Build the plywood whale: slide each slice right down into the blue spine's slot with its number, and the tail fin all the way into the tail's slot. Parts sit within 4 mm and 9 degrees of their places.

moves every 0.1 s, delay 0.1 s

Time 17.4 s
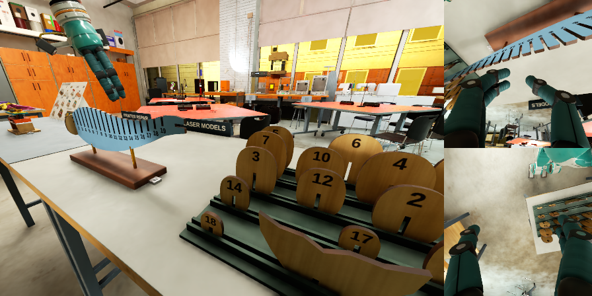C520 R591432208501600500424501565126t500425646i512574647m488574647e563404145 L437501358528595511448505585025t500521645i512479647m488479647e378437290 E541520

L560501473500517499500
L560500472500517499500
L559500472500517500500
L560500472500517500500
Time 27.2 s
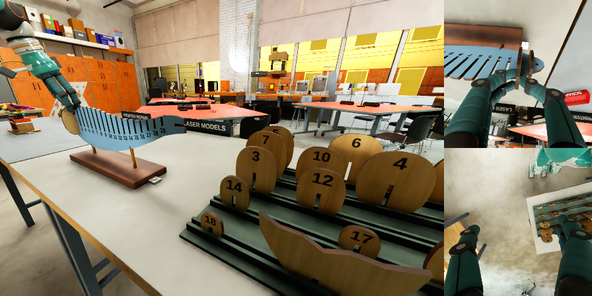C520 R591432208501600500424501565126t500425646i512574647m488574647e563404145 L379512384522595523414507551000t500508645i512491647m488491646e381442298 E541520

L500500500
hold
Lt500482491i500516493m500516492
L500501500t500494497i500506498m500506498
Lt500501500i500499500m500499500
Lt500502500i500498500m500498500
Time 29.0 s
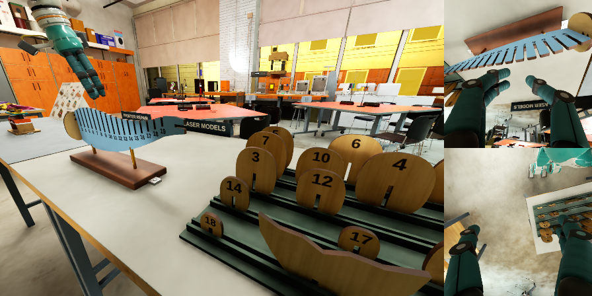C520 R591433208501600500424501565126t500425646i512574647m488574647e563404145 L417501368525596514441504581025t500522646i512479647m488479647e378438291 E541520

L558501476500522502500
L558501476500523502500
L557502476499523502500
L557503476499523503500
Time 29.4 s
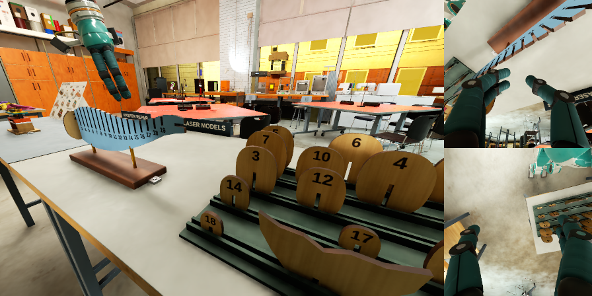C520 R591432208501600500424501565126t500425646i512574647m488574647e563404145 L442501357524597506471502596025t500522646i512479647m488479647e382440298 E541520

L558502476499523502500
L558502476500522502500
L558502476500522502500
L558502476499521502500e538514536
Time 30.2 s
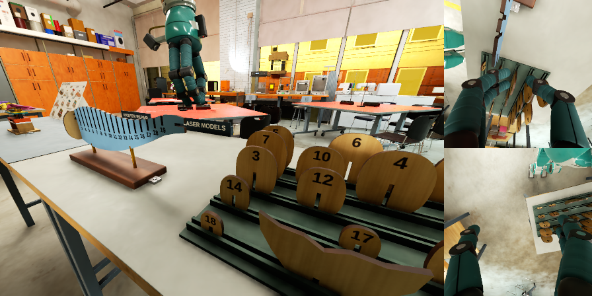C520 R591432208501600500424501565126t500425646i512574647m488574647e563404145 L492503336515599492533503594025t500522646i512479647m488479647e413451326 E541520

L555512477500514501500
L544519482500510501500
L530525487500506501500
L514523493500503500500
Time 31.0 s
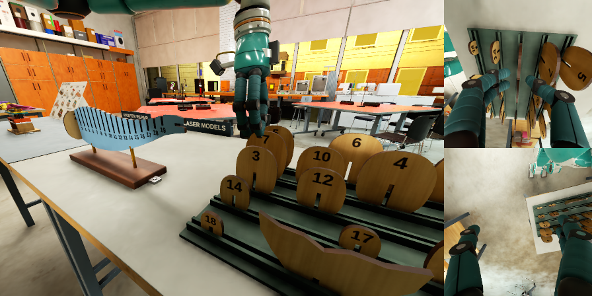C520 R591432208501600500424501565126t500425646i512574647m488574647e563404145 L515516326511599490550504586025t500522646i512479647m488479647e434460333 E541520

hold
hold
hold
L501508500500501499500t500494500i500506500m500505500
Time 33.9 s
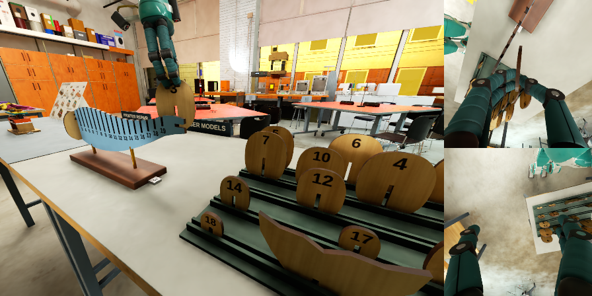C520 R591432208501600500424501565126t500425646i512574647m488574647e563404145 L469493346516599497497504600000t500508645i512492647m488491646e394445313 E541520

L443485524499476500500
L442485524500477501500
L443485524500477501500e487496482
L443484525500477501500e490499487
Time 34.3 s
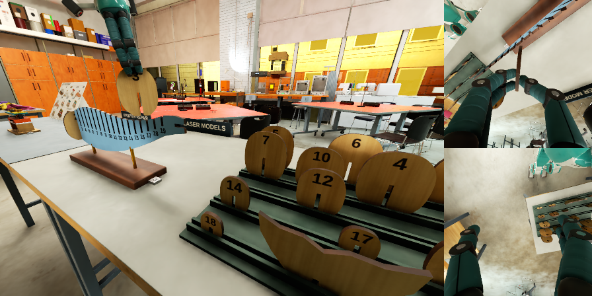C520 R591432208501600500424501565126t500425646i512574647m488574647e563404145 L441486358517599502458505591000t500508645i512492647m488491646e383441300 E541520

L443484525500478501500
L442485525500479501500
L443486524499480500500
L443485524500482500500
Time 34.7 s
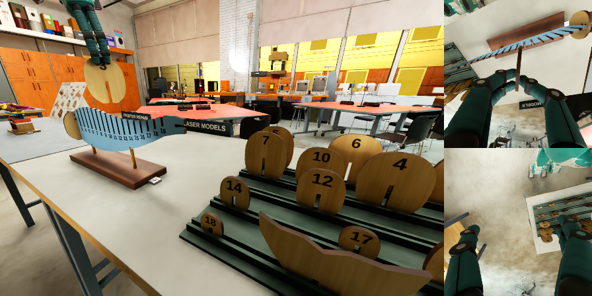C520 R591432208501600500424501565126t500425646i512574647m488574647e563404145 L416480369515599506431506573000t500508645i512492647m488491646e381440297 E541520

L443487525500484501500
L444492525500486501500
L453503520500489501500
L465513515500493501500
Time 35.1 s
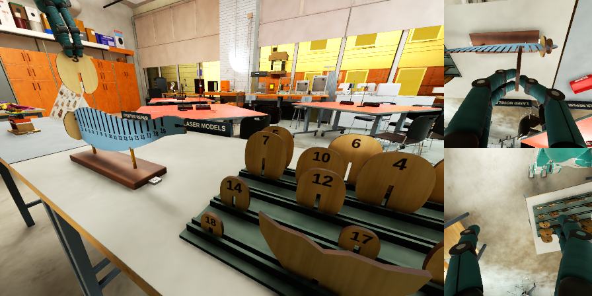C520 R591432208501600500424501565126t500425646i512574647m488574647e563404145 L392475379514599509417507555000t500508645i512492647m488491646e385442303 E541520

L481516509
L493516504
L499511501
L500507500
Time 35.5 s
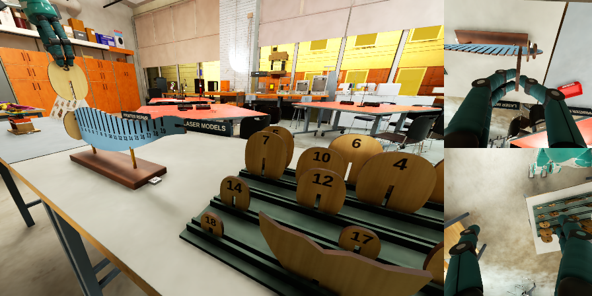C520 R591432208501600500424501565126t500425646i512574647m488574647e563404145 L385482382513599509414507551000t500508645i512492647m488491646e386443304 E541520

L500504500
L500503500
Lt500476486i500522488m500520490
hold
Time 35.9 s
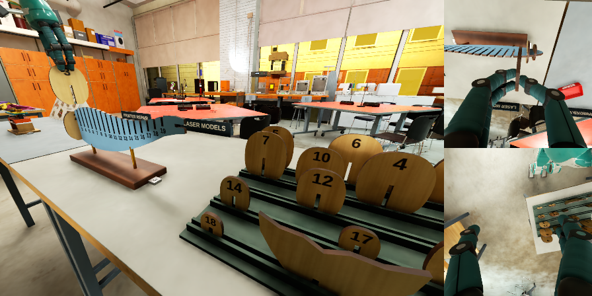C520 R591432208501600500424501565126t500425646i512574647m488574647e563404145 L385484382513599510414506551000t500508645i512492647m488491646e385443304 E541520

L501500500
hold
hold
hold
L500504499501499500500
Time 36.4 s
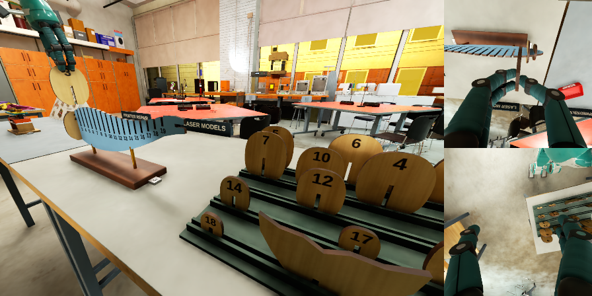C520 R591432208501600500424501565126t500425646i512574647m488574647e563404145 L385484382513599510415506552000t500508645i512492647m488491646e385443304 E541520

L500509499501498499500
L500514499
L500517500
L500518500
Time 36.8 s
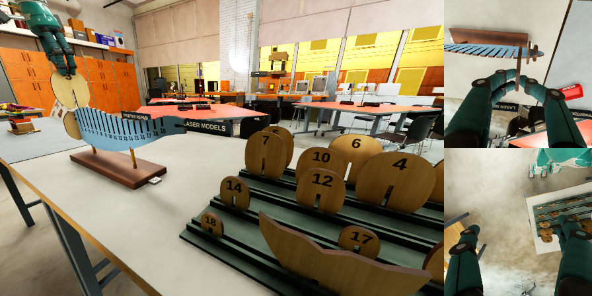C520 R591432208501600500424501565126t500425646i512574647m488574647e563404145 L385488382514599511414506550000t500508645i512492647m488491646e384442302 E541520

L500518499
L500518499
L500517500
L500515500
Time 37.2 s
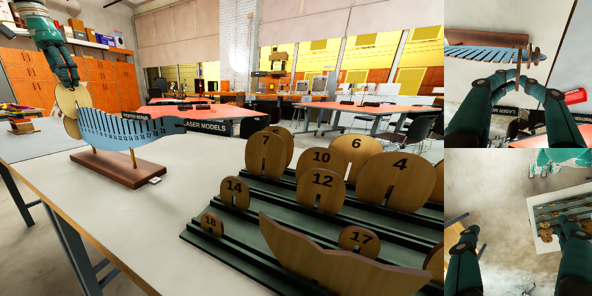C520 R591432208501600500424501565126t500425646i512574647m488574647e563404145 L385495382514599511414506550000t500508645i512492647m488491646e383442301 E541520

L500512500
L500510500
L500510500
L500512500
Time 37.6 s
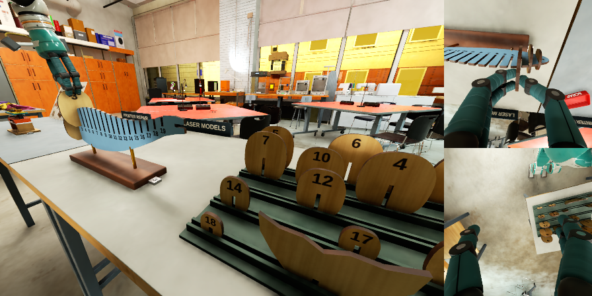C520 R591432208501600500424501565126t500425646i512574647m488574647e563404145 L385501382514598511414507550000t500508645i512492647m488491646e383442301 E541520

L500514500
L500515500
L500515500
L500511500
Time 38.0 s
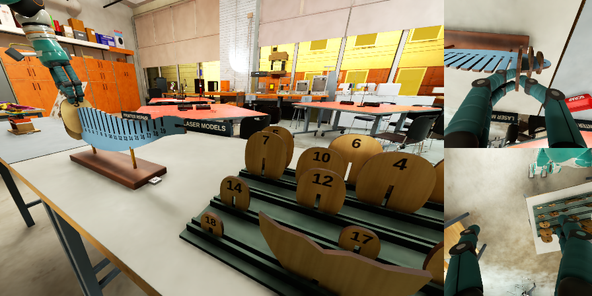C520 R591432208501600500424501565126t500425646i512574647m488574647e563404145 L385507382514599511414506550000t500508645i512492647m488491646e383443301 E541520

L500506499
L500503499
hold
hold
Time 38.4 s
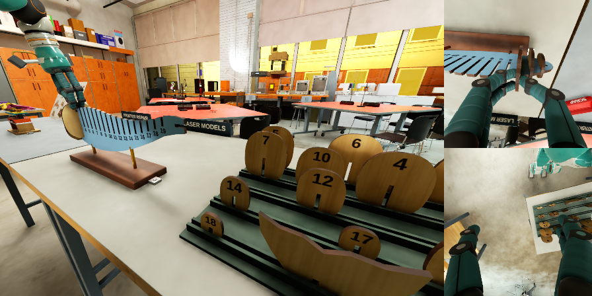C520 R591432208501600500424501565126t500425646i512574647m488574647e563404145 L385510382514598511414506550000t500508645i512492647m488491646e383443301 E541520

Lt500488494i500512494m500510495
L501502500t500499500i500501500m500501500
Lt500501500i500499500m500499500
L500499500t500502500i500497500m500497500
L502491499t500503499i500496499m500496499
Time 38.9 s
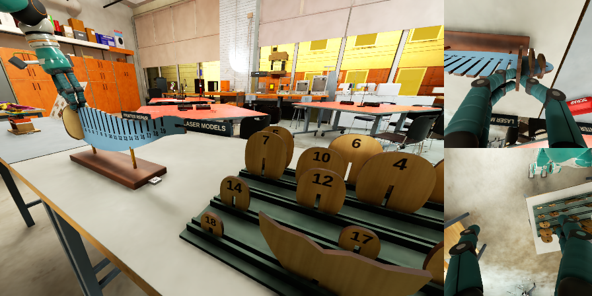C520 R591432208501600500424501565126t500425646i512574647m488574647e563404145 L385510382514599511414507550004t500511646i512490647m488489647e383443302 E541520

L506484498500501500500t500508499i500492499m500492499e497500497
L519483493500503500500t500512499i500490500m500491500
L534487488500505500500t500511499
L547492483500508500500t500505500
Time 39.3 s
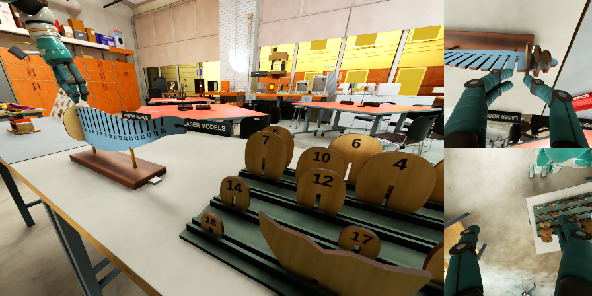C520 R591432208501600500424501565126t500425646i512574647m488574647e563404145 L393504379514599510416506554024t500522645i512481647m488481646e381442298 E541520

L556496480500510500500
L560500478500512500500
L560501478500513500500
L560502478500514500500
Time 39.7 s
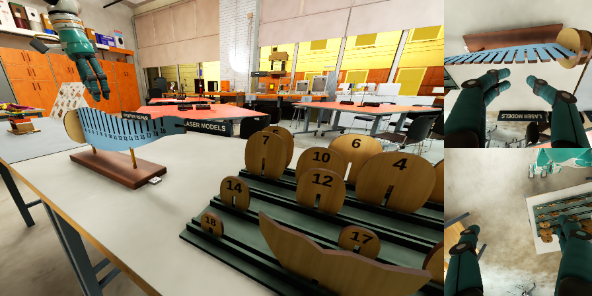C520 R591432208501600500424501565126t500425646i512574647m488574647e563404145 L418503370515599508426505567026t500523645i512479647m488480646e381439296 E541520

L560502478500515499500e505506511
L560502479500516499500
L560501479500516500500
L560502478499516500500
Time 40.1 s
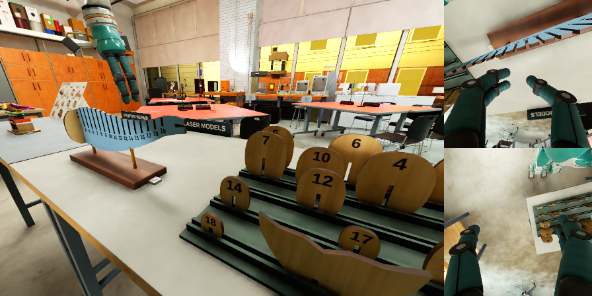C520 R591432208501600500424501565126t500425646i512574647m488574647e563404145 L441503361516599506441505581026t500523645i512479647m488480646e383441300 E541520

L560502478500517499500
L560502479500518500500
L560501479500518500500
L561501479500518500500
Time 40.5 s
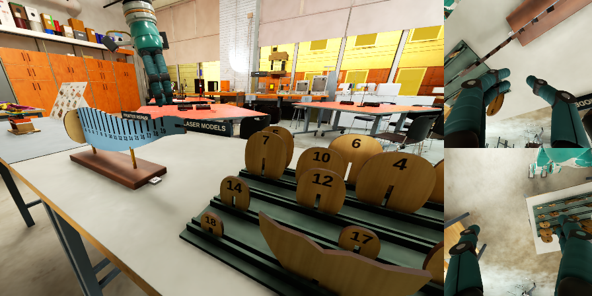C520 R591432208501600500424501565126t500425646i512574647m488574647e563404145 L467504352516599502464505593026t500523645i512479647m488480646e391446311 E541520

L560502478500518499500e539510529
L560502478500518500500e544508527
L560501478500518500500
L560502479500517500500
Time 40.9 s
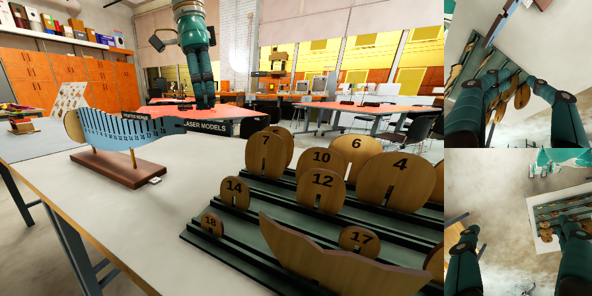C520 R591432208501600500424501565126t500425646i512574647m488574647e563404145 L496505341516599497493504600026t500523645i512479647m488480646e414452327 E541520

L560502479500517499500
L560501478500517499500
L560501478500516500500
L561502478501515500500
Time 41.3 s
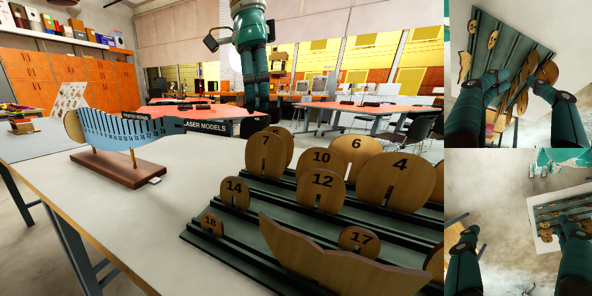C520 R591433208501600500424501565126t500425646i512574647m488574647e563404145 L522505331514599493518505598026t500523645i512479647m488480646e439456333 E541520

L560502478501515500500
L560502478500514500500e561501492
L560502479500513499500
L560503479501512499500
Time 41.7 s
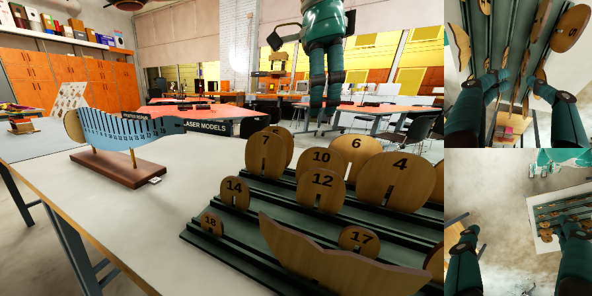C520 R591432208501600500424501565126t500425646i512574647m488574647e563404145 L548506322512599490538504592026t500523645i512479647m488480646e466457330 E541520

L558504479501510499500
L550508481500508500500
L539513485500506500500
L524514492
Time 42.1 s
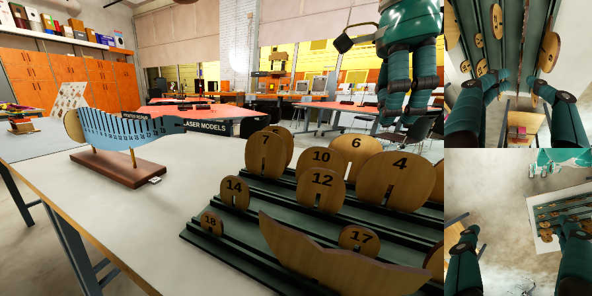C520 R591432208501600500424501565126t500425646i512574647m488574647e563404145 L569509314510599489550505587026t500523645i512479647m488480646e489459319 E541520

L510514497
L502510500
L500506499
hold
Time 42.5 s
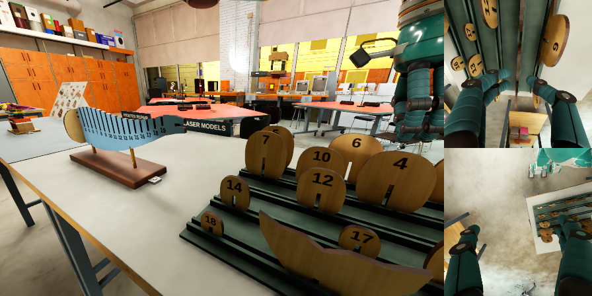C520 R591432208501600500424501565126t500425646i512574647m488574647e563404145 L572514313511599489550504586026t500523645i512479647m488480646e491462317 E541520

L500501500
hold
hold
hold
L500508500500501499500t500496501i500506500m500504501
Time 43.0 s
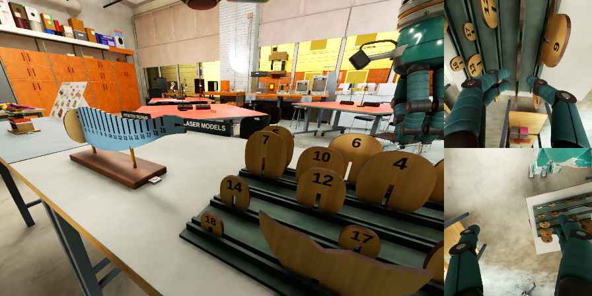C520 R591432208501600500424501565126t500425646i512574647m488574647e563404145 L572514313511599489550504586026t500523645i512479647m488480646e491462318 E541520

L500516499501501498500
L499519499501501499500t500495500m500505500
L500515500t500494500i500506500m500506500
L500510500t500494500i500506500m500506500
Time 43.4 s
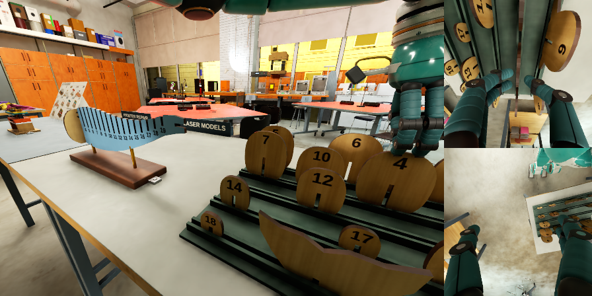C520 R591432208501600500424501565126t500425646i512574647m488574647e563404145 L572521313512599490551502586016t500518646i512485647m488484647e490465319 E541520

L500507500t500495500i500506500m500506500
Lt500494500i500506500m500506500
L500502500t500494500i500506500m500506500
Lt500494500i500506500m500506500
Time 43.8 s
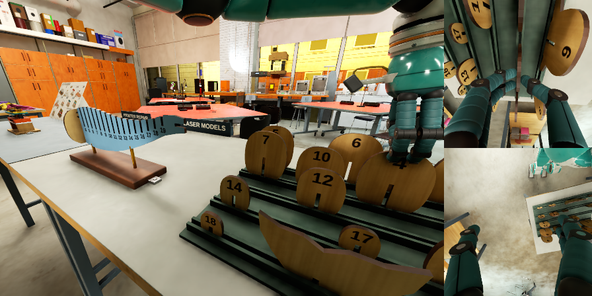C520 R591432208501600500424501565126t500425646i512574647m488574647e563404145 L572522313512599490551502586004t500512646i512491647m488490647e490466319 E541520

L500500500t500495498i500505498m500504498
Lt500485492i500512494m500511494
L500498500t500476485i500519489m500518490
L500491500t500475484i500520488m500519489
L500481500t500475485i500522489m500520490
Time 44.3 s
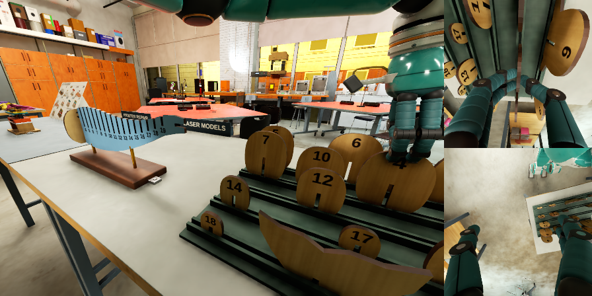C520 R591432208501600500424501565126t500425646i512574647m488574647e563404145 L572522313512599490551502586000t500509645i512492647m488492647e490465319 E541520

L499467501500498500500
L494455503500495500500
L480449508500492500500i500522489
L463451513499490500500
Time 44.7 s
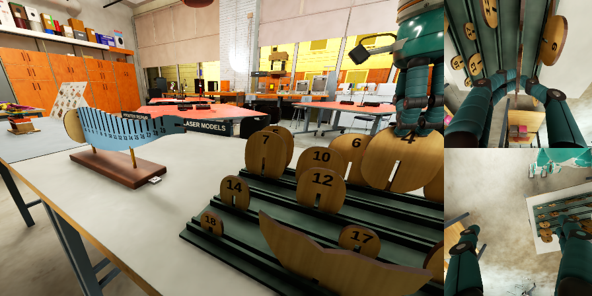C520 R591432208501600500424501565126t500425646i512574647m488574647e563404145 L570506314513599491547502588000t500509645i512492647m488492646e486456320 E541520

L448462519499488500500
L438477522499487500500
L434488524499485501500
L433492524499484501500
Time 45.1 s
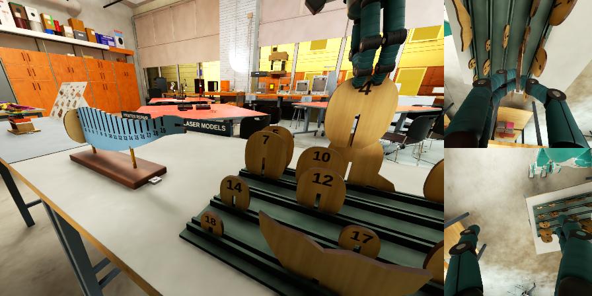C520 R591432208501600500424501565126t500425646i512574647m488574647e563404145 L547492322515599493530503595000t500509645i512492647m488492646e461450330 E541520

L433493524499483501500
L432493524499483501500
L432493524499482501500
L433493524499481500500
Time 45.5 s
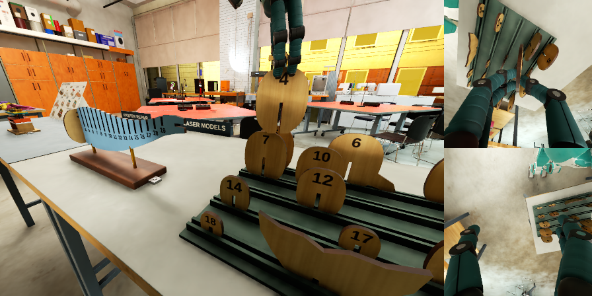C520 R591432208501600500424501565126t500425646i512574647m488574647e563404145 L518489332516599496505504600000t500509645i512492647m488492646e432449331 E541520

L433493524500481500500
L433493524500481501500
L433492524499480501500
L434492524499480501500
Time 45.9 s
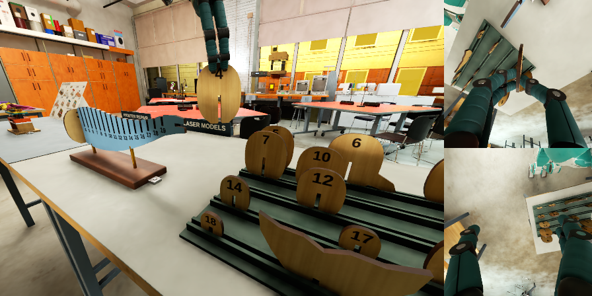C520 R591432208501600500424501565126t500425646i512574647m488574647e563404145 L489486343517599500476504597000t500509645i512492647m488492646e406446322 E541520

L433493524499481501500
L434493524499481500500
L434493525500481500500
L433493524500482501500
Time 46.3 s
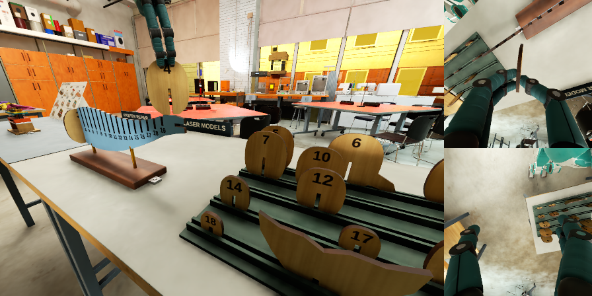C520 R591432208501600500424501565126t500425646i512574647m488574647e563404145 L460483354517598503449506586000t500509645i512492647m488492646e389443308 E541520

L433493524500483501500
L433492524500483501500e484497480
L434492524500484501500e488500486
L433492525500485500500
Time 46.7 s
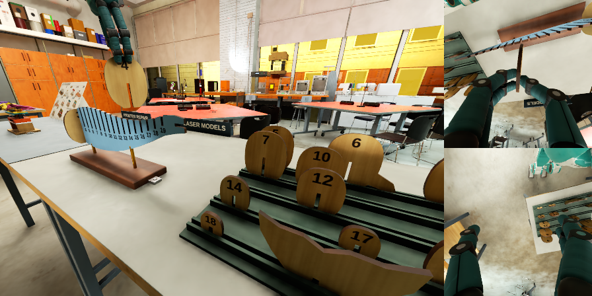C520 R591432208501600500424501565126t500425646i512574647m488574647e563404145 L435480363515599507431506572000t500509645i512492647m488492646e383441300 E541520

L434493525500487500500
L435495523500488501500
L443496520500490501500
L454498517500493501500t500476487i500522488
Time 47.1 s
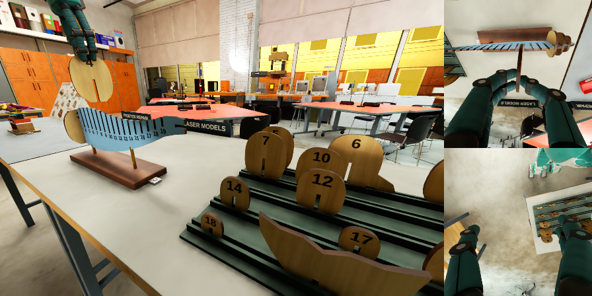C520 R591433208501600500424501565126t500425646i512574647m488574647e563404145 L403478374514599509417507555000t500509645i512492647m488492646e382441299 E541520

L469501513500496501500
L482504508
L492505503
L498505501
